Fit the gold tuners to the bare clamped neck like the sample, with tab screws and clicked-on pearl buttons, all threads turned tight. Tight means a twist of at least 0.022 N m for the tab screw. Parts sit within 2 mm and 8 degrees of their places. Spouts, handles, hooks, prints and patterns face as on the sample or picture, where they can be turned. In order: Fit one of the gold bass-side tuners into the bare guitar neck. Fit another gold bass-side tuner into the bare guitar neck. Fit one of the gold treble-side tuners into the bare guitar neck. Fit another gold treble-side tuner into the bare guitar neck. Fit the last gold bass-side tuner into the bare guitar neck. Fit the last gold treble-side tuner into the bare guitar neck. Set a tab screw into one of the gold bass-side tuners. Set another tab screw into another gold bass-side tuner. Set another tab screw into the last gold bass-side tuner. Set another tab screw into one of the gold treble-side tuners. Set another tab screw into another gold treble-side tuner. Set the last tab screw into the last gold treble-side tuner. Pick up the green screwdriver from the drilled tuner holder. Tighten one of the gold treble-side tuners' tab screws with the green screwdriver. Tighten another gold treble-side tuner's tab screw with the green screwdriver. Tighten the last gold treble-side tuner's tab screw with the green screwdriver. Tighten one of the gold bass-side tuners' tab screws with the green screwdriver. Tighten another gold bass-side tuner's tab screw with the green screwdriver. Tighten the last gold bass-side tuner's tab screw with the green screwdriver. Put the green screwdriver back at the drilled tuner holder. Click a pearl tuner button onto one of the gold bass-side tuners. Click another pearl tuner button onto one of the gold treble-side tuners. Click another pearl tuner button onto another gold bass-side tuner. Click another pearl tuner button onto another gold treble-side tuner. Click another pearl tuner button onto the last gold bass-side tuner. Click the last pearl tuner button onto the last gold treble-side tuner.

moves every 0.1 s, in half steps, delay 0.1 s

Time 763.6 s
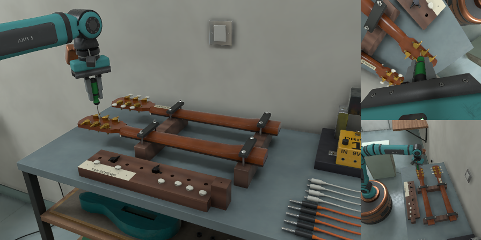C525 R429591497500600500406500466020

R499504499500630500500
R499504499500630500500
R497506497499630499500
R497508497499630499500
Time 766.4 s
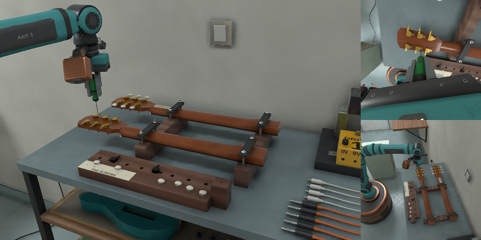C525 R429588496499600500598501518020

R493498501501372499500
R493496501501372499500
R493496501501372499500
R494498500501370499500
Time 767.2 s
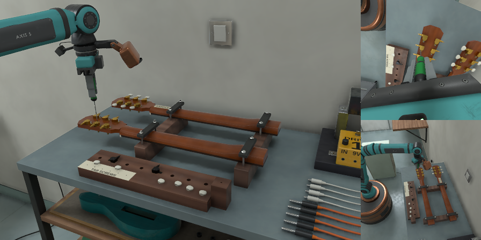C525 R427588497500600499474501597020

R493498501503370500500
R493496501501370501500
R493496501500370500500
R493496501500372500500
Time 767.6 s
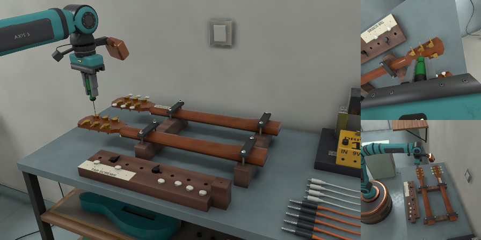C525 R426588498500600499411501545020

R494498500500372500500
R494496500500372500500
R494496503501370501500
R493496501501370501500
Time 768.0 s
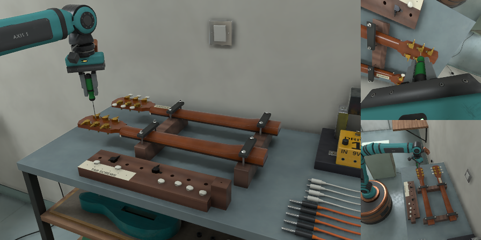C525 R426588498501600500406501465020

R493498501500370500500
R493498501500372500500
R493496501500372500500
R493496501499372501500
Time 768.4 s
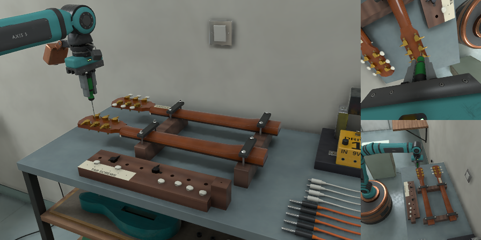C525 R425588499500600501463501407020

R494496500499370499500
R493498501499378499500
R491496503500412500500
R487494504499450501500
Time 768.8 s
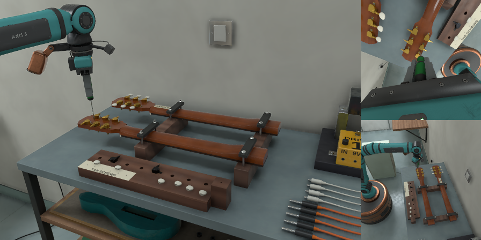C525 R424588499500600501536501407020

R484492506500472500500
R480492508499478499500
R481494506500478500500
R484500506500482500500
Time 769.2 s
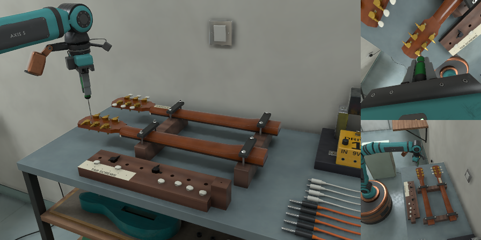C525 R421587500500600500551500414020

R490506504500486500500
R493508501500490500500
hold
hold
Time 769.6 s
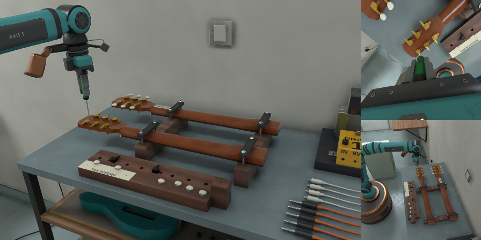C525 R420589501499600500558500418020

hold
R500498497
R503500494
R502506496
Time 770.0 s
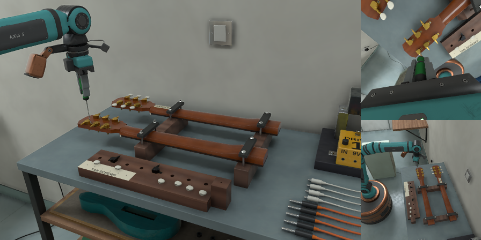C525 R420589501499600500558501418020

R500508497
R499506499
hold
hold
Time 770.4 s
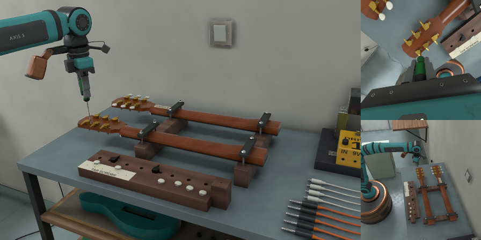C525 R420590501499600500558501418020

R499498499
R499494499
R497492500
R494492500
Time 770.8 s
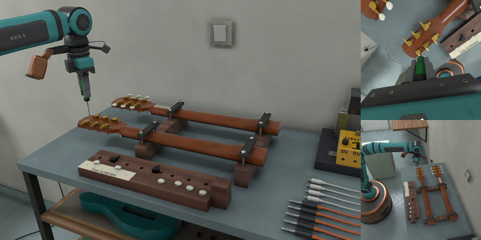C525 R420589501499600500558501418020

hold
hold
hold
R500498497
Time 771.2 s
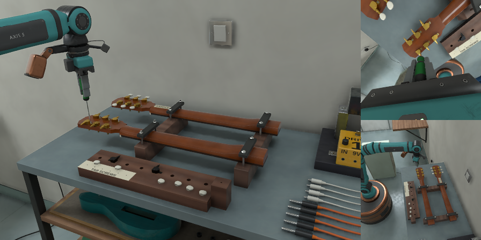C525 R420589501499600500558501418020

hold
R500502497
R499506499
R499506499
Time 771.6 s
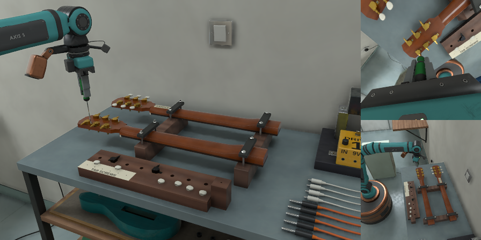C525 R420590501499600500558501418020

hold
hold
R499498499
R499492499
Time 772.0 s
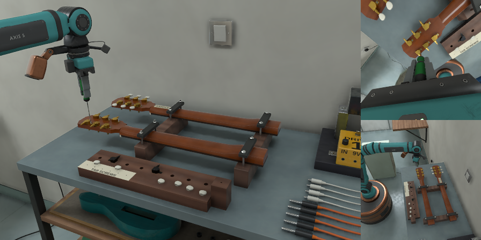C525 R420590501499600500558501418020

R497492500
R494492500
hold
hold
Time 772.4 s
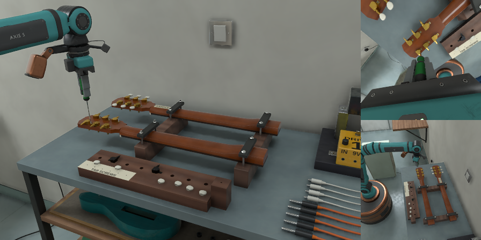C525 R420589501499600500558500418020

hold
R500498497
R502500496
R502504496
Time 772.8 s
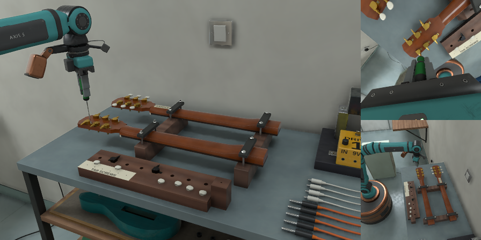C525 R420589501499600500558501418020

R499506499
R499504499
hold
hold
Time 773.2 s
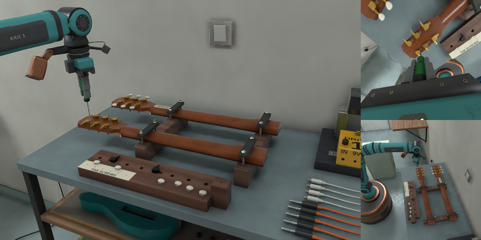C525 R421590501499600500558501418020

R497500500500532500500
R496500501500566500500
R496500501500598500500
R497502500500616500500
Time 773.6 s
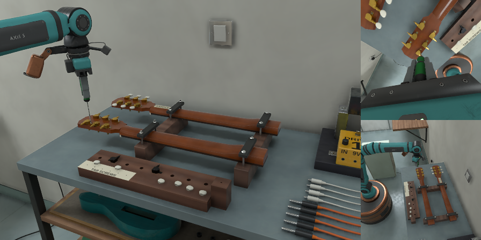C525 R420590501500600500527500404020

R497502500501626499500
R499502499501630499500
R499502499501630499500
R499500499501630501500
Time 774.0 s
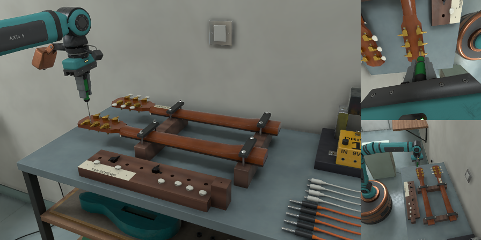C525 R420590501500600500448500414020

R499500499500630500500
R499500499501630499500
R497502497501630499500
R497502497501630499500
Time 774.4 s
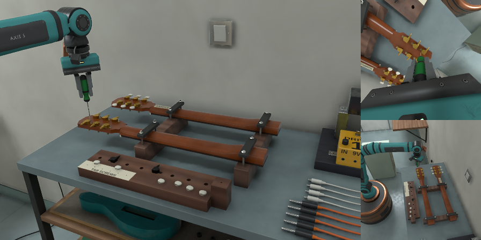C525 R420590501500600500402500481020

R499502499500630500500
R499502499499630499500
R499502499497630500500
R497500497499630499500
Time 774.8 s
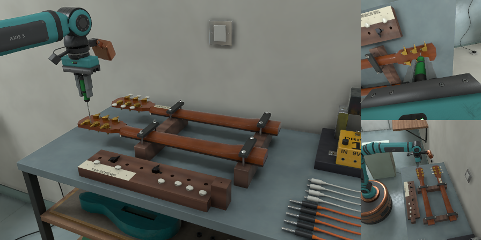C525 R421590501500600500419500559020

R497500497500630500500
R497500497499630499500
R497500497499630501500
R497502497499630501500
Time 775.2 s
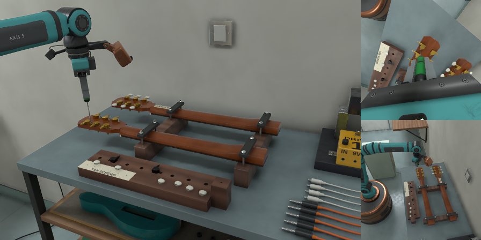C525 R421590501500600500490500599020

R497502497499630501500
R496502498497630500500
R497502500497630503500
R497502500499630501500
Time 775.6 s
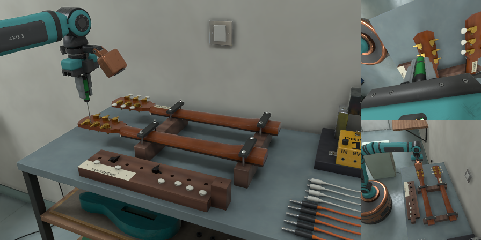C525 R420590501501600500567500574020

R496502498499630501500
R496500498499626501500
R496500498500614503500
R499500499500596503500
